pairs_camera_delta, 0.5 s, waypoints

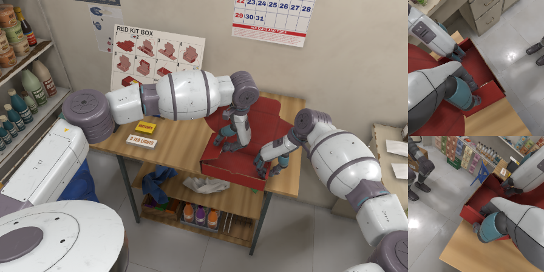R 253 132 1083, 18 72 67, -96 -3 29, 5, tips 30 72 142, 30 98 154, 6 97 155. L 58 30 1081, -61 38 69, -72 -63 -29, 0, tips 22 -47 153, 29 -66 153, 6 -66 155. Base. Camera 1720, 2 -69 -72

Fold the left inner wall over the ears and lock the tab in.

R: position x=+4 y=+12 z=+11 rotation rx=-0.9 ry=+1.8 rz=-1.1 grip=-5 thumb thumb_x=+2 thumb_y=+21 thumb_z=-15 index index_x=+0 index_y=-13 index_z=-1 middle middle_x=+0 middle_y=-9 middle_z=+0 | L: position x=+5 y=+2 z=+2 rotation rx=-0.8 ry=+1.2 rz=-1.0 grip=+1 thumb thumb_x=+1 thumb_y=-10 thumb_z=-3 index index_x=+0 index_y=+5 index_z=-1 middle middle_x=+0 middle_y=+5 middle_z=-2 | base forward=+0 left=+0 turn_left=+0.0
